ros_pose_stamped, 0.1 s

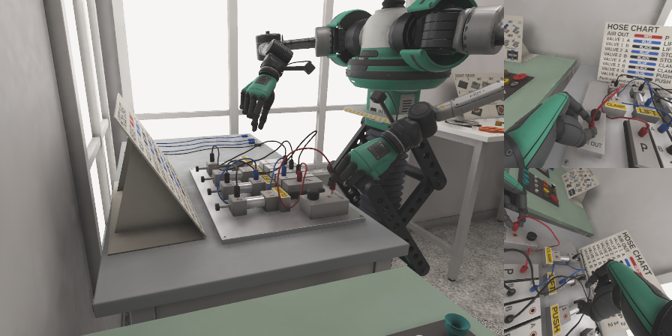R 463 83 185, 15 -4 -99, 66 75 6, 15, tips 15 26 124, 15 68 125, 6 44 74, -10 40 66, -21 39 59. L 346 308 95, 32 -54 -78, -86 -50 -1, 1, tips 17 -36 125, 15 -60 127, 7 -45 63, -10 -43 57, -22 -42 51. Base. Camera 743 958 365, -27 -91 -31, -96 29 0
right_pose: {position: {x: 0.4631, y: 0.0828, z: 0.1852}, orientation: {x: 0.355, y: 0.932, z: 0.006, w: 0.076}}
right_gripper: {position: 0.0145}
right_thumb: {thumb_x: 0.0151, thumb_y: 0.0262, thumb_z: 0.1245}
right_index: {index_x: 0.0153, index_y: 0.0676, index_z: 0.1254}
right_middle: {middle_x: 0.0062, middle_y: 0.0438, middle_z: 0.0744}
right_ring: {ring_x: -0.0098, ring_y: 0.0399, ring_z: 0.0658}
right_little: {little_x: -0.0212, little_y: 0.0389, little_z: 0.0592}
left_pose: {position: {x: 0.3461, y: 0.3081, z: 0.0954}, orientation: {x: 0.817, y: -0.470, z: 0.292, w: 0.162}}
left_gripper: {position: 0.0012}
left_thumb: {thumb_x: 0.0170, thumb_y: -0.0361, thumb_z: 0.1248}
left_index: {index_x: 0.0154, index_y: -0.0599, index_z: 0.1267}
left_middle: {middle_x: 0.0067, middle_y: -0.0447, middle_z: 0.0630}
left_ring: {ring_x: -0.0102, ring_y: -0.0428, ring_z: 0.0566}
left_little: {little_x: -0.0220, little_y: -0.0420, little_z: 0.0512}
base: {forward: 0.0000, left: 0.0000, turn_left: 0.000}

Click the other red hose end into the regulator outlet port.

right_pose: {position: {x: 0.4631, y: 0.0827, z: 0.1851}, orientation: {x: 0.355, y: 0.932, z: 0.006, w: 0.075}}
right_gripper: {position: 0.0147}
right_thumb: {thumb_x: 0.0147, thumb_y: 0.0257, thumb_z: 0.1241}
right_index: {index_x: 0.0149, index_y: 0.0674, index_z: 0.1253}
right_middle: {middle_x: 0.0061, middle_y: 0.0439, middle_z: 0.0746}
right_ring: {ring_x: -0.0099, ring_y: 0.0400, ring_z: 0.0658}
right_little: {little_x: -0.0209, little_y: 0.0389, little_z: 0.0592}
left_pose: {position: {x: 0.3498, y: 0.3037, z: 0.0938}, orientation: {x: 0.812, y: -0.480, z: 0.304, w: 0.135}}
left_gripper: {position: 0.0000}
left_thumb: {thumb_x: 0.0172, thumb_y: -0.0458, thumb_z: 0.1218}
left_index: {index_x: 0.0169, index_y: -0.0490, index_z: 0.1235}
left_ring: {ring_x: -0.0103, ring_y: -0.0429, ring_z: 0.0567}
left_little: {little_x: -0.0214, little_y: -0.0411, little_z: 0.0514}
base: {forward: -0.0001, left: 0.0000, turn_left: 0.000}
